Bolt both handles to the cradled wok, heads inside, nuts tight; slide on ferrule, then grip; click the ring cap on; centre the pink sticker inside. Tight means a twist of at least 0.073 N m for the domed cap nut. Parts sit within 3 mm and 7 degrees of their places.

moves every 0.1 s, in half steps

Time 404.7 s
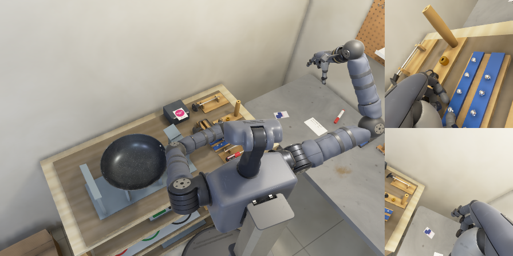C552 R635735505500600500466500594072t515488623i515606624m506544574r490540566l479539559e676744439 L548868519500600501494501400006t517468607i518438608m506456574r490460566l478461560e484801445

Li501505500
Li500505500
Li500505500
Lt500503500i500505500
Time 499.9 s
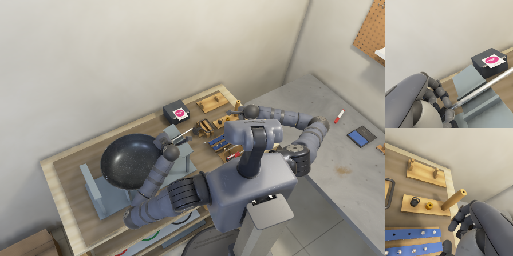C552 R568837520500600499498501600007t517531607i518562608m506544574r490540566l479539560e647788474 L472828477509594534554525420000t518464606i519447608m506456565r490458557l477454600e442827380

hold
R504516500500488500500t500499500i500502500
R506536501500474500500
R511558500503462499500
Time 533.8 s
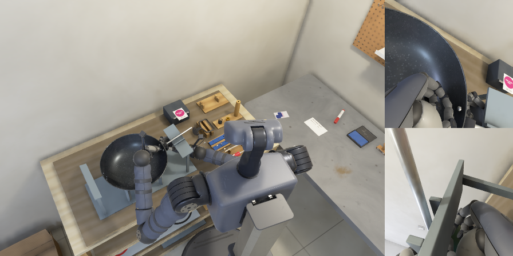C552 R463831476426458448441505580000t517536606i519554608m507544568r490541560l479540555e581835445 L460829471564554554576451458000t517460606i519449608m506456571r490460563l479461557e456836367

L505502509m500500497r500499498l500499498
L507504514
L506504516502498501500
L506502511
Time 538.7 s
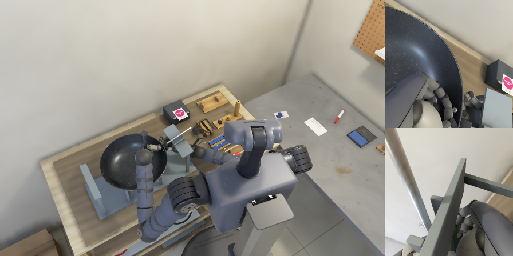C552 R463831476427458446440504580000t516536605i519554608m507544568r490541560l479540555e580834447 L461830473564554554577451459000t518460606i519450607m507455563r490457556l478458551e457836368

L493496490m500501503r500501503l501501502
Lt500498499m500501504l501501503
Lr500501503
Ll500501502
Lm500500501
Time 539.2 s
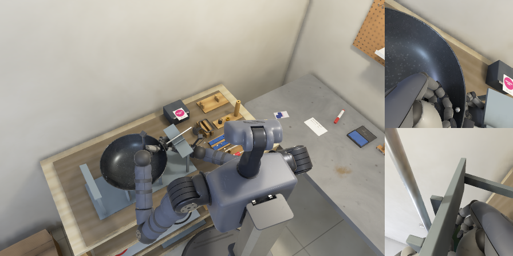C552 R463831476427458446440504580000t516536605i519554608m507544568r490541560l479540555e581834447 L460829472564554555577451459000t517460606i519449608m507456567r490459560l479460554e456836367

Lt501499499
hold
Li501501499e493494497
Le465478484
Le437458474
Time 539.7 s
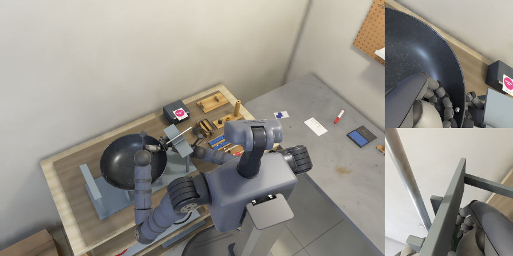C552 R463831476427458446440504580000t516536606i519554608m507544568r490541560l479540555e580834447 L460829472564554555577451459000t518461606i520449608m507456567r490459560l478460555e453834366

Le425446471
Le428438474
Le432434480
Lt500498499e435432484
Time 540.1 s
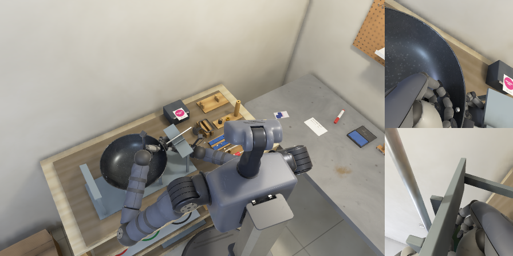C552 R463831476427458446440504580000t516536606i519554608m507544568r490541560l479540555e580834447 L460829472564554555577451459000t518461606i520449608m507456567r490459560l478460555e437821360

Li500502499e439430490
Le445428495
Le452428498
Le457430503
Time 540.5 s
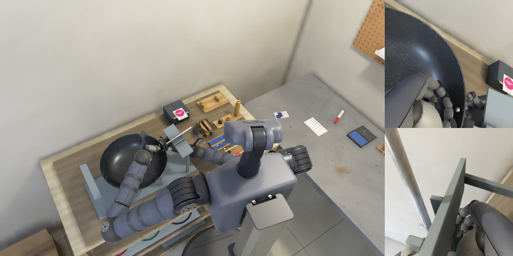C552 R463831476427458446440504580000t516536606i519554608m507544568r490541560l479540555e580834447 L460829472564554555577451459000t517461606i520449607m507456567r490459560l478460555e425806359

Le465438504
hold
hold
hold
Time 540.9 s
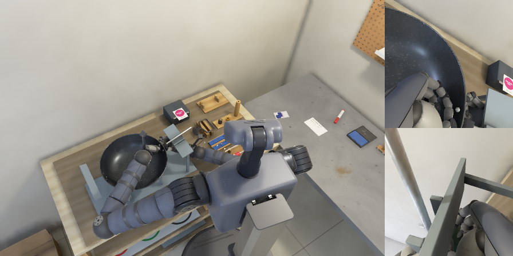C552 R463831476427458446440504580000t516536606i519554608m507544568r490541560l479540555e580834447 L460829472564554555577451459000t517461606i520449607m507456567r490459560l478460555e421798359

hold
Rt502503500i501496497m500500499
Ri501495497m500500498r500501498l500501498
Rt502504499m500500497
Rm500500497r500501497l500501498
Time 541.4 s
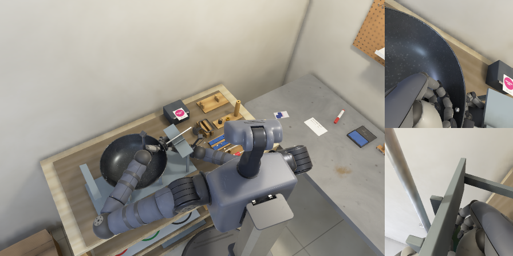C552 R463831476427458446440504580000t517535606i519553608m507544566r490542559l479541553e580834447 L460829472564554555577451459000t517461606i520449607m507456567r490459560l478460555e421798359

Rm500500497l500501498
Rm500501498r499501498
L500500500496498498500i500501499
L500500500487492490500t500501500i499499500m499500502r500500502l501500501e498502514
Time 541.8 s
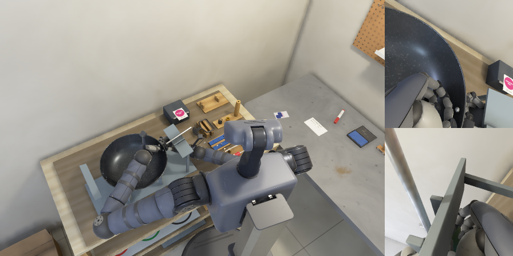C552 R463831476427458446440504580000t517535606i519553608m507545563r490542557l478542551e580834447 L460829472564555554577450460000t517461606i520449607m507456567r490459560l478460555e421798360

L502498501477482479500t500504500i499493500m499500505l500500502
L504498502462470468500t500506500i499490500m500500503
L504500502451462458500i499492500m500500502r500500502l500500502
L505500504446458454500m500500502
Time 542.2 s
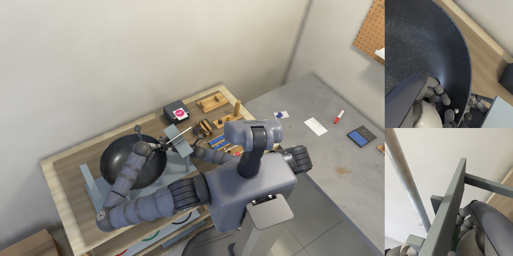C552 R463831476427458446440504580000t517535606i519553608m507545563r490542556l478542551e580834447 L460829472565553554567427491003t517466606i519440607m506456571r490459562l478460557e422802369

L505500504444458453500r500500502l500500502
L505498502444458453500m500500502r500500502
L504498502444458453500
L504500502444458453500m500500501r500501501
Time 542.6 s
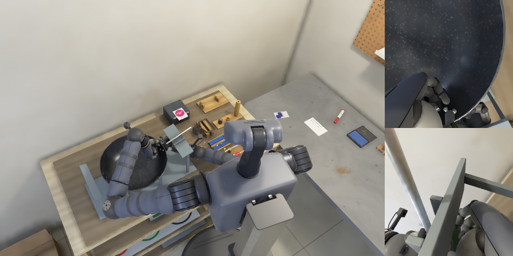C552 R463831476427458446440504580000t517535606i519553608m507545563r490542556l478542551e580834447 L461829473567552553532415542004t517467606i518439608m506456574r490459565l478460559e425807383

L505500502446460454500r500501501l501501501e505498542
L505500502457468463500e495484526
L503500503471478476500e490480513
L504502502488490488500
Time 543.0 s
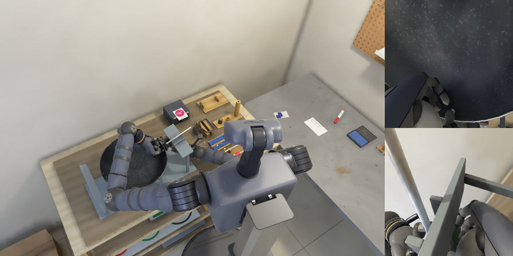C552 R462831476427458446440504580000t517535606i519553608m507545563r490542556l478542551e580834447 L462829473568550553496430571004t517467606i518439608m506456574r490460566l479461560e424805390

L504502502497498497500e495488502
L505502502500500500500e495490502
L505502504
Rt502504499
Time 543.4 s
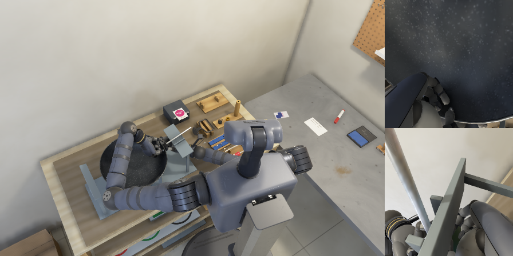C552 R463831476427458446440504580000t517535606i519553608m507545563r490542556l478542551e580834447 L463830474568550553494431572004t517467606i518439608m506456574r490460566l479461560e424803390

L504500502
L502500501
Li500500501
L502500501
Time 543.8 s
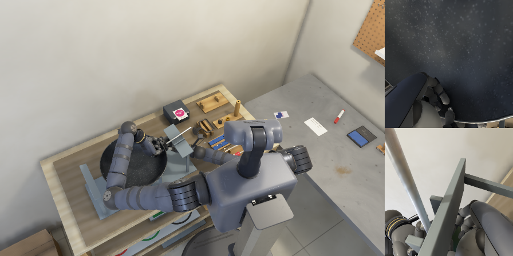C552 R463831476427458446440504580000t517536607i519553608m507545563r490542556l478542551e581834447 L463830474568550553494431572004t517467606i518439607m506456574r490460566l479461560e424803390

hold
hold
Li499500501
hold
hold
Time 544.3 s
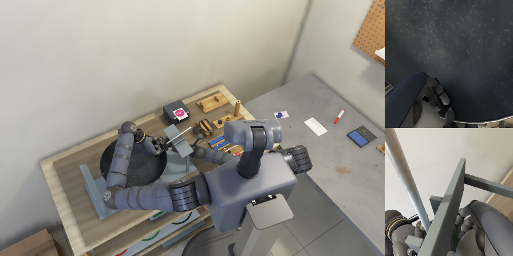C552 R463831476427458446440504580000t517536607i519553608m507545563r490542556l478542551e581834447 L463830474568550553495431572004t517467606i518439608m506456574r490460566l479461560e424803390

hold
hold
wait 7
Lt500496500i500505500
hold
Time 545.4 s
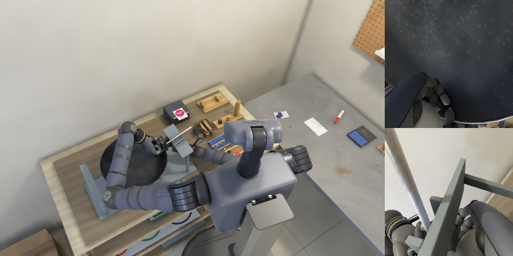C552 R463831476427458446440504580000t517536607i519553608m507545563r490542556l478542551e581834447 L463830474568550553495431572001t517465606i518442608m506456574r490460566l479461560e424803390

Lt500500501i501505500
Lt500502501i501505500
Lt500502500i500500499
Lt500499498i500501498m500500499r500500499l500500499
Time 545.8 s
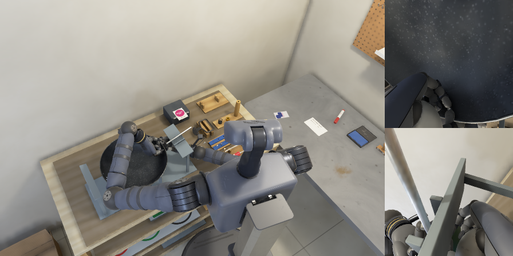C552 R463831476427458446440504580000t517536607i519553608m507545563r490542556l478542551e581834447 L463830474568550553494431572000t517466606i519445608m506456574r490460566l479461560e424803390

Lt500497498i500502498m500500497r500500497l500500498
Ll500500497
Li501503499m500500497r500500497
Lt501497500i501504499m500500497r500500497l501499498
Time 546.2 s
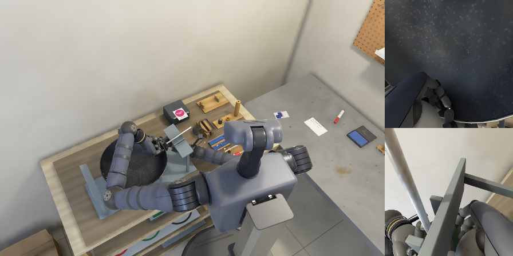C552 R463831476427458446440504580000t517536607i519553608m507545563r490542556l478542551e581834447 L463830474568550553495431572000t517465605i519446607m506456570r490460562l479461557e424803390

L501500498508504506500m500500497l500499498
L500502500537524530500i500504498m500500497r499499498
L500504500564544553500t500495498i500505497l500499498
L501502498576554565500
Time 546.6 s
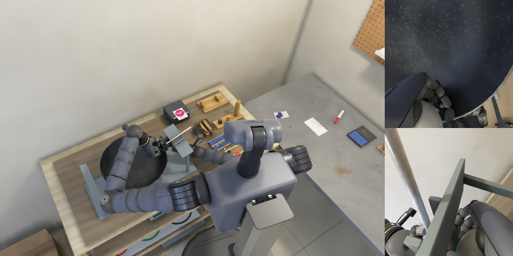C552 R463831476427458446440504580000t517536607i519553608m507545563r490542556l478542551e581834447 L463830474567550555529415543000t518464605i519446608m506456567r490459560l478460554e422802385

L501502498578554566500t499497499m500500499r500499499
L498502499578554566500
L497502501579554564500
L497502503580554565500
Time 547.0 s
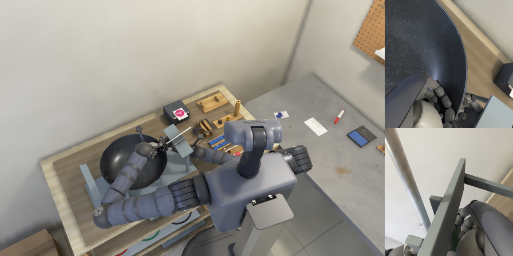C552 R463831476427458446440504580000t517536607i519553608m507545563r490542556l478542551e581834447 L462830475565550557572436474000t518465606i519446608m506456566r490458559l479459554e419797369

L499500502572548559500
L503500499543530537500
hold
hold
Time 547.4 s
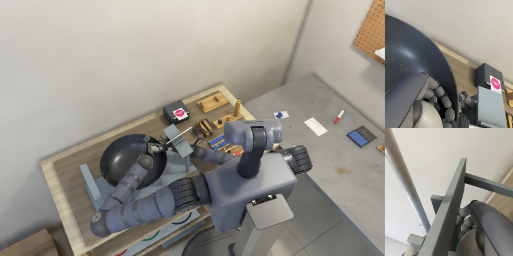C552 R463831476427458446440503580000t517535607i519553608m507545563r490542556l478542551e581834447 L462830475565549558576464446000t518465606i519446608m506456566r490458559l479459554e419794359

hold
hold
hold
L498502499472478474500t499497499i501504498m500500501
L499502497443458450500t500499500i501501499m500500501e498510549
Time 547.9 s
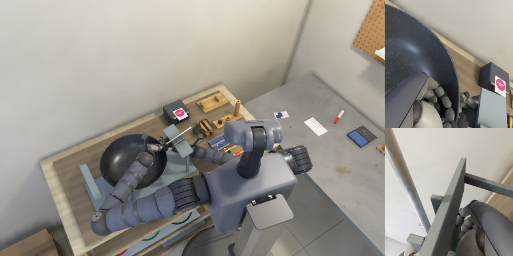C552 R463831475427458446440504580000t517536607i519553608m507545563r490542556l478542551e581834447 L462830475565549559575448460000t518465606i519446608m506456567r490458559l479459554e419795361

L501500498428450441500t500501500i500499500m500500499
L501500498423448437500t501502500i500498500m500500499
L503498497421448436500t501504500i499496500
L503496499421448436500
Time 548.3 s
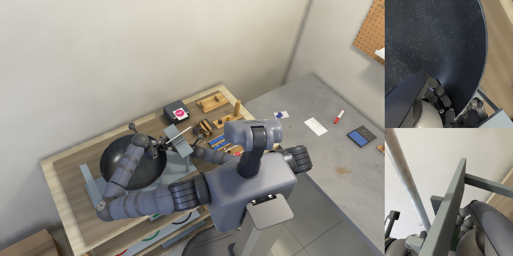C552 R462830476427458446440504580000t517536607i519553608m507545563r490542556l478542551e580834447 L463830474566551556544414525003t518468606i519443608m507456566r490458559l479459554e420800376

L502496501421446436500t500501500i499495500m500500504r500500502l500500502
L502496501425450438500t499498500m500500506r500501505
L504498502445464456500m500500502
L504500502471480476500m500500502r500501503l500500502
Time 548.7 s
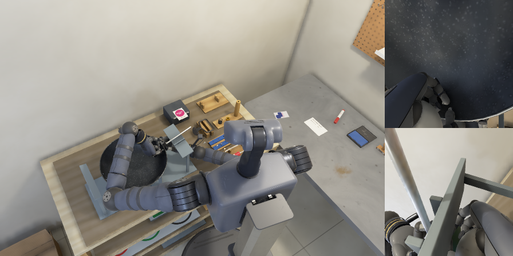C552 R462831476427458446440504580000t517536607i519553608m507545563r490542556l478542551e581834447 L463830474568550553498429570004t518467606i518439608m507456570r490459564l478459556e424803389

L504500502489492491500m500500502r500500502
L503500499l500500502
Lm500500502r500500501
L503500499500500500500m500500502l500501501
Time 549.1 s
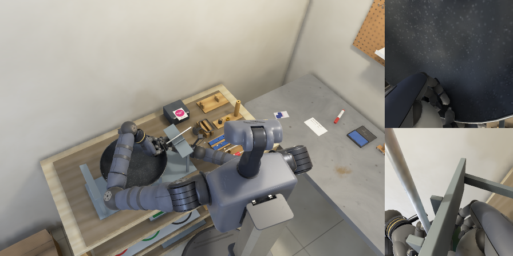C552 R463831476427458446440504580000t517536607i519553608m507545563r490542556l478542551e581834447 L463830474568550553495431572003t518466606i518440607m507457573r490459565l478459558e424804390

hold
hold
Ll501501501
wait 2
Lt500496501i500504501
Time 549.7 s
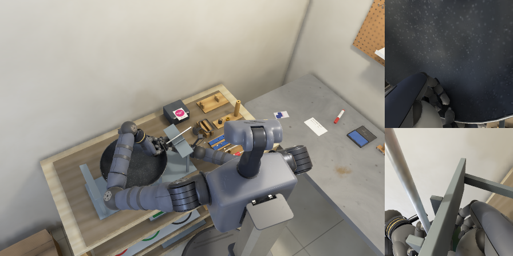C552 R463831476427458446440504580000t517536607i519553608m507545563r490542556l478542551e581834447 L463830474568550553495431572003t518466606i518440607m507457574r490460566l479461559e424804390

hold
Lt500501500i501505500
Li501506500
hold
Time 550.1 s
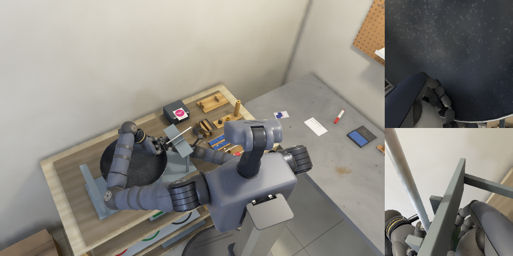C552 R463831476427458446440504580000t517536607i519553608m507545563r490542556l478542551e581834447 L463830474568550553495431572000t518465606i519445608m507457574r490460566l479461559e424804390

L500500500t500499499i500501498
Lt500495498i500502497m500500497r500500498l500499498
Lt500494498r500500497l501500497
Lt501494498i501505497m500500497l501500497
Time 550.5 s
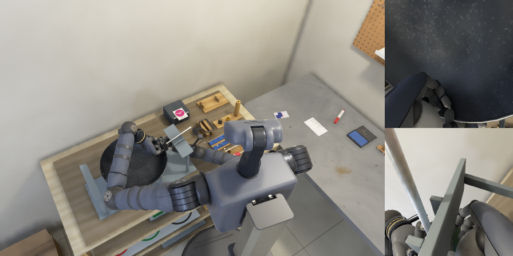C552 R463831476427458446440504580000t517536607i519553608m507545563r490542556l478542551e580834447 L463830474568550553495431572000t517465605i519446608m507456572r490460564l479460557e424804390

Lt501494498i501506497m500500497r500500497l501499498
Lt501497499i501504498m500500497r500500497l500500498
Lt500498500i500503498m500500497l500500498
L500502500518512515500m500500497r500499498l500500498
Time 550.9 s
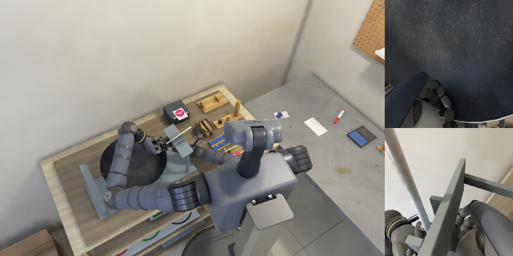C552 R463831476427458446440504580000t517536607i519553608m507545563r490542556l478542551e581834447 L463830474568550553495431572000t518464605i519446608m507456568r490460561l479460555e424804390

L500502500550534540500l500499499
L500502500570548558500i501503498
L499502497578554566500
L498502499580554567500i501504498r500499499e481474421
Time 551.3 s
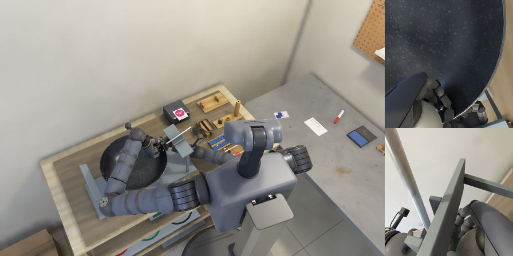C552 R463831476427458446440504580000t517536607i519553608m507545563r490542556l478542551e580834447 L463830474566551555542414529000t518464605i519445608m507456566r490459560l479460554e421801380

L497502501579554564500t500497499m500499499l500500499
L499502502579554564500
L499502502579554564500
L500500500561542549500m500500501l500500501
